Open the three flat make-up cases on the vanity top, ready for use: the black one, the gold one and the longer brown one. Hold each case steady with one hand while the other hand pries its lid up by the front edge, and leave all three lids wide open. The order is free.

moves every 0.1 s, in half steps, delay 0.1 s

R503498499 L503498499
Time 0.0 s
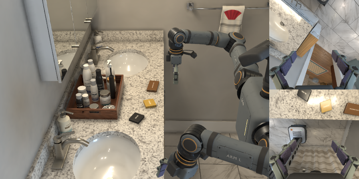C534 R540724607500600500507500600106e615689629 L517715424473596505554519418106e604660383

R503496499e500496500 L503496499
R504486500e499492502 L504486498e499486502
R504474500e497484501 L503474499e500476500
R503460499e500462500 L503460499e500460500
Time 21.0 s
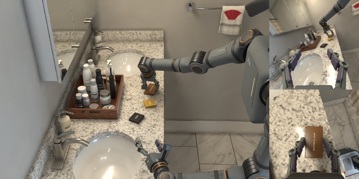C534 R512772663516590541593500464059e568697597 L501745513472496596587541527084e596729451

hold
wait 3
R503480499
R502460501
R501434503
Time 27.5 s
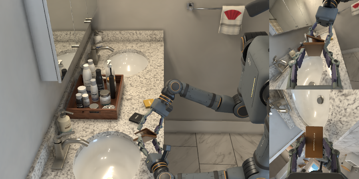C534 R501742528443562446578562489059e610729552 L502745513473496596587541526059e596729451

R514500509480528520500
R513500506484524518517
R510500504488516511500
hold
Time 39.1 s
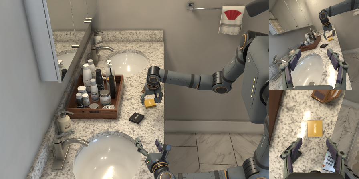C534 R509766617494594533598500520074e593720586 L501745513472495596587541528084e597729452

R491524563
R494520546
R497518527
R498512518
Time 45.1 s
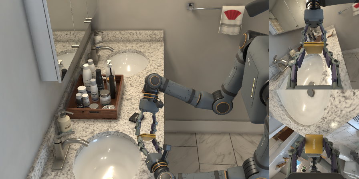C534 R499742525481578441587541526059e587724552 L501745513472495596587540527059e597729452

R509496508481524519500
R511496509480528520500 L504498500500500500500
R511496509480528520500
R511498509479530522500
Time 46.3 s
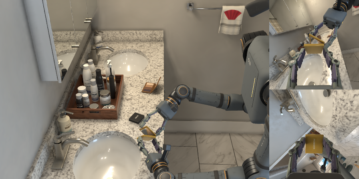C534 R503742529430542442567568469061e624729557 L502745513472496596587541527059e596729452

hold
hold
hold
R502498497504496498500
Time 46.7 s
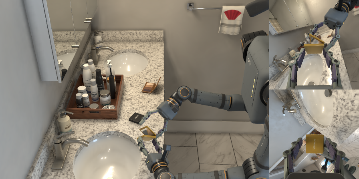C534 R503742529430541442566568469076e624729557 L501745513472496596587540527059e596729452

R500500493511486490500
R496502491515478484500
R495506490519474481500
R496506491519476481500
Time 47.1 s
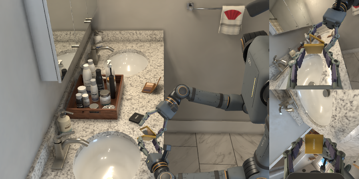C534 R503742528437549439572566478076e617729558 L502745513472496596587541527059e596729451

R504506493520480484500
R517502503516492489500
R528498515514504497500
R536496525512516500500
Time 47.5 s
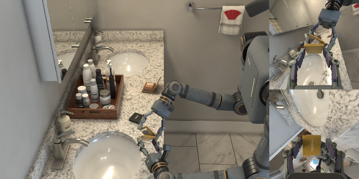C534 R503743527448559439579561491076e612730557 L501745513472496596587540527059e596729451

R541500528511522502500
R545502526511524505500
R545506522511524505500
R535502515511518502460
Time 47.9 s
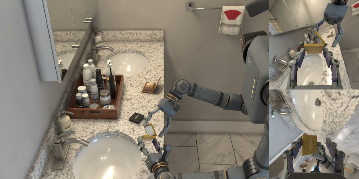C534 R509743532441562449577562487076e621729555 L502745513473496596587541527059e596729451

R519492512508508498460
R505486508508500495460
R498488506505496496460
R499494502503498499469
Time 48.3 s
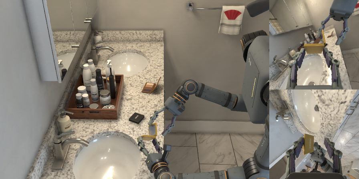C534 R513743534438565456576563485061e627728552 L502745513472496596587541527059e596729451

R502496501
R503496499500500500466
hold
R503498499
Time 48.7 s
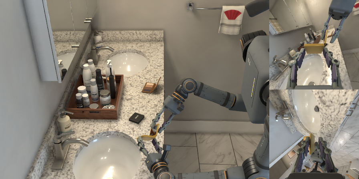C534 R513742534438566457577563487025e626729552 L501745513472496596587541527059e596729452

hold
hold
hold
hold
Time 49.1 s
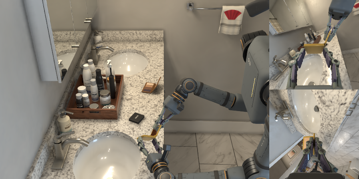C534 R513742534439566457577563487004e625729552 L501745513472496596587540527059e596729452

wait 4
R502498501
hold
hold
L503498499500500500525
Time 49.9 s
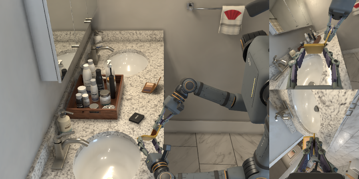C534 R513742534439566456577563487004e625729553 L501745513472496596587540527059e596729452

hold
hold
hold
hold
hold
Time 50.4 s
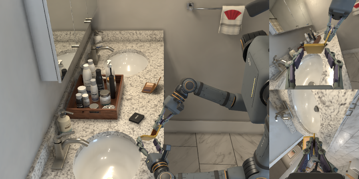C534 R513742535439566457577562487004e625729553 L501745513472496596587540527075e596729452

R502500501
R493514512499500502500
R484528530499502502500
R485542557503506499500
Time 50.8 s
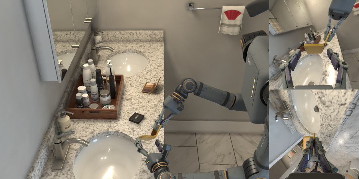C534 R512744535439566457577563487004e625729557 L502745513472496596587540527084e596729452

R495550582508510495500
R514550606516514489500
R527546619523514486500
R539536626528516482500
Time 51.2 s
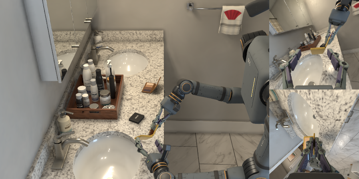C534 R511751547439569462578561486004e626727571 L501745513472496596587540527084e596729452

R544526629533516481500
R544514632538516481500
R543506634540516482500
R539498633541516483500
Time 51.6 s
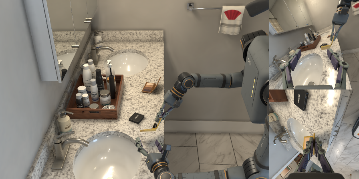C534 R518756569444581480583555488004e630716594 L502745513472496596587540527084e596729452

R534490633544516487500
R527482633546516491500
R519476630546514494500
R511470628548514495500
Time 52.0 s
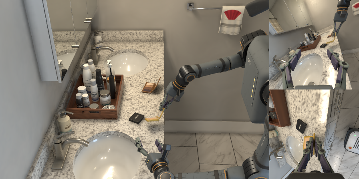C534 R524756595451587508587550494004e628694617 L501745513472496596587540527084e596729452

R504464628547512497500
R499460625547510501500
R492460621544510504500
R490470605539508506500
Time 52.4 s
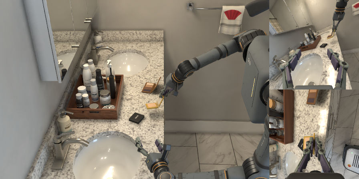C534 R524751614454583531587549500004e624682624 L501745513472496596587540527084e596729451

R491482589533506507500
R495510563522504507500
R500536538514502504500
R504560512
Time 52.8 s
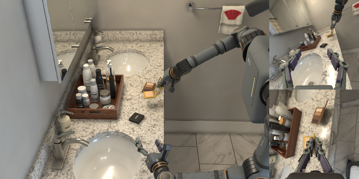C534 R522749631453573549586551507004e625685622 L501745513472496596587540527084e596729451

R506570494
R507564485
R505550482501500498500
R503534483
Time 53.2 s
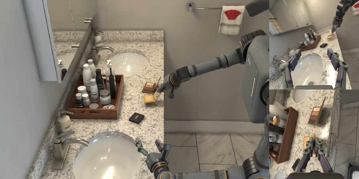C534 R523759632453572550586551508004e628699613 L502745513472496596587540527084e596729451

R502522485
hold
R503504495500500500528
hold
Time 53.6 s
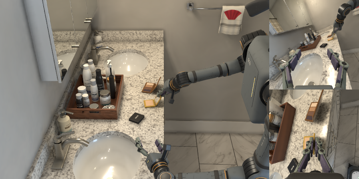C534 R523764630453572551586550508004e629706607 L501745513472496596587540527084e596729451

hold
hold
hold
R502496497
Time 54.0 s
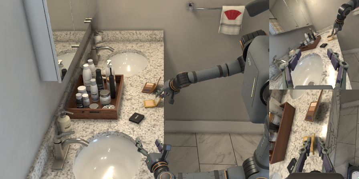C534 R523765630453573551586550508026e629706607 L501745513472496596587540527084e596729452

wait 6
R502496497
hold
hold
hold
R510476499
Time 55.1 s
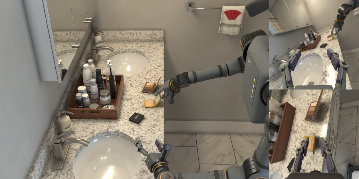C534 R523764629453573551586550508034e629706607 L502745513472496596587540527084e596729452

R521452497501502503540
R532430483501502503540
R539426468502502501540
R535436463502502501540
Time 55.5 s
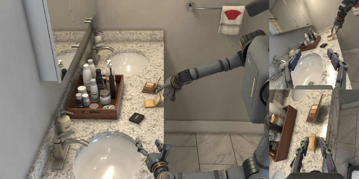C534 R525758629453572551586551508038e630697614 L501745513472496596587540527084e596729451

R527448472503506499536
R510456504505514503500
R496460540508522505500
R484460575511530509500
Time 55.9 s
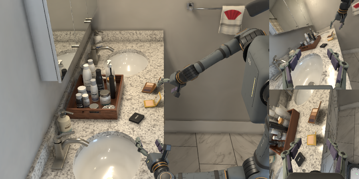C534 R530749625454571554586551506084e627681624 L502745513472496596587540527084e596729451

R480460599511538512500
R481464609511544512500
R485472606507548511500
R488484594502548508500
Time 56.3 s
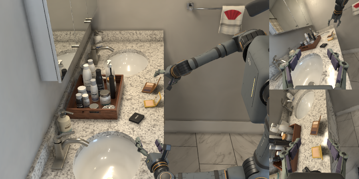C534 R526743640462565566582556492084e624686622 L502745513472496596587540527084e596729452

R490498579497548505500
R488514556492548502500
R482530531485546498500
R471544501478540493500
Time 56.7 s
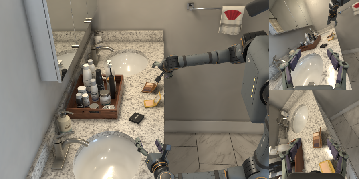C534 R524743656483566573573558465084e613703612 L502745513472496596587540527084e596729451

R460552470473534490500
R445556437468526487500
R432554410465518485500
R424546388465510485500
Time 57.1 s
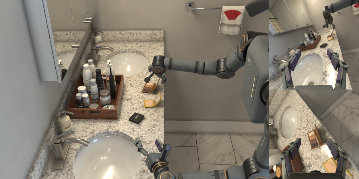C534 R516752652501578563567546442084e593712598 L501745513472496596587540527084e597729452

R423534378466504486500
R426520373471498486500
R430510371474494486500
R433500370475490487500
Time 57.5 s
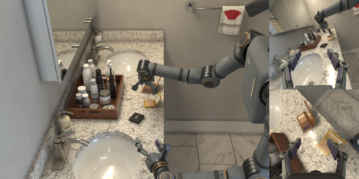C534 R503758632511588547569527433084e574711584 L501745513472496596587540527084e597729452

R434492368477488488500
R439482369480486487500
R440474370481484488500
R446468371484482488500
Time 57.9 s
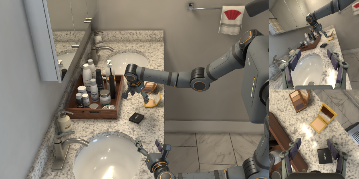C534 R493758613515592537574514435084e564707575 L501745513472496596587540527084e597729452

R450468376486480489500
R461476390489482491500
R468488411493484493500
R481516441493488496500
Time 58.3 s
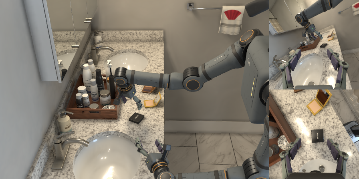C534 R483753590518594530582503443084e553698563 L501745513472496596587540527084e597729452

R491540466
R501556484
R506558494
R506540499
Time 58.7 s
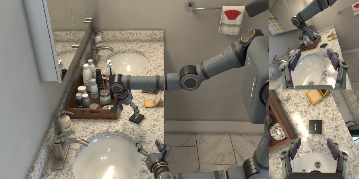C534 R480759584518594529585500447084e551695561 L501745513472496596587540527084e597729452

hold
hold
hold
hold
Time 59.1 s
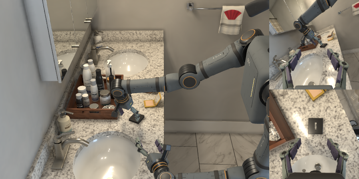C534 R480764584518594529585500447084e550694561 L501745513472496596587540527084e597729452

hold
hold
R506498502
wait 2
R506496499
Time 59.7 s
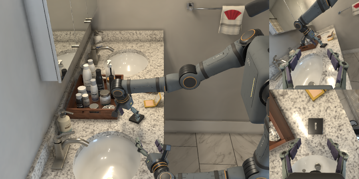C534 R481764584518594529585500447084e551695561 L501745513472496596587540527084e597729452

hold
hold
hold
R517504518500500500488
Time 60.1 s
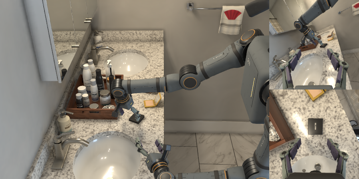C534 R481764584518594529585500447084e551695561 L501745513472496596587540527084e597729452

R530514535
R544522554501498498500
R548526559
R542526553
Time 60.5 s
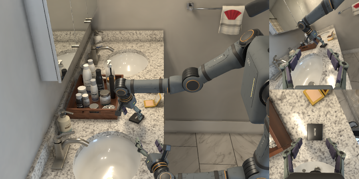C534 R486767592518594529585500447072e556702564 L501745513472496596587540527084e597729452

R530524538
R521518523
R515512514
R509506508
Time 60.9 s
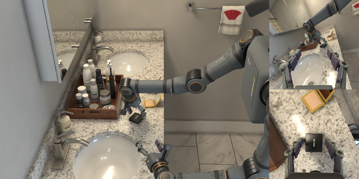C534 R490771597518594529585500448072e559705567 L501745513472496596587540527084e597729452

hold
hold
hold
R504498498499500502478
hold
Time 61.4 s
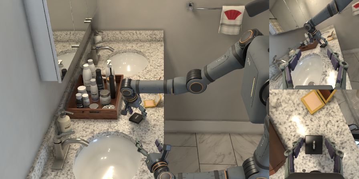C534 R491772598518594529585500447072e560705568 L501745513472496596587540527084e597729452

hold
hold
hold
hold
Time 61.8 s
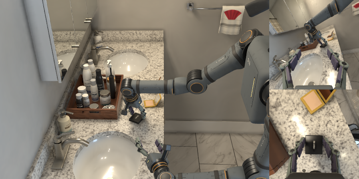C534 R491772598518594529585500448059e560706568 L501745513472496596587540527084e597729452

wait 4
R501496498
hold
hold
R502496497
hold
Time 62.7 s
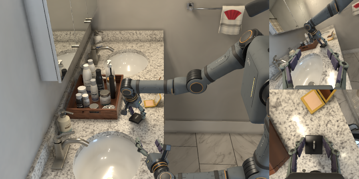C534 R491772598518594529585500447059e560706568 L501745513472496596587540527084e597729452

hold
hold
R503482499
R500466496500498500500
R500458486494494501500
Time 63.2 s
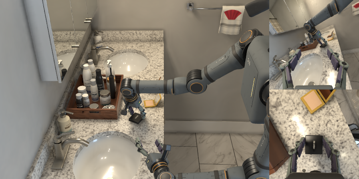C534 R490771597518594529585500448059e561706568 L501745513472496596587540527084e597729452

R498460470489488502500
R495470452481482504500
R494482439474476507500
R493490429469472509500
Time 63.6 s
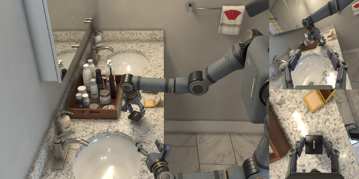C534 R490765593515596524588499453059e562708567 L501745513472496596587540527084e597729452

R496496424468470510500
R497498422466470512500
R498498421468470513500
R498496421467470515500
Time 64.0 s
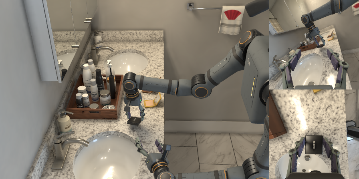C534 R488764581506599508595497469059e566711566 L501745513472496596587540527084e597729452

R501492420467468515500
R503488421469468516500
R504484422468468517500
R507480422469470519500
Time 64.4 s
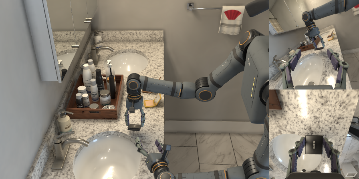C534 R487763568497599490599502487059e570715564 L501745513472496596587540527084e597729452

R509476423469470519500
R512474425471470520500
R512470425471468520500
R515466424470468521500
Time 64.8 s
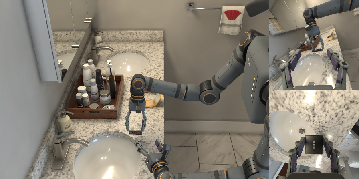C534 R488760555490596472599512504059e575718563 L501745513472496596587540527084e597729452

R519462422470470521500
R524456421472470522500
R530450419472470522500
R535444418474474522500
